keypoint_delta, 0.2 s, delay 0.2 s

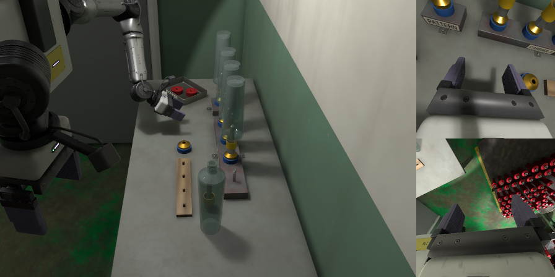R -208 375 382, 0 100 0, -15 0 -99, 94. L -101 827 1332, 83 55 11, 13 0 -99, 74. Base. Camera 915, 1 59 81, 100 -2 0

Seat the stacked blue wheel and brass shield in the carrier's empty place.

R500500500 L492528423491476450537476450 B500500500
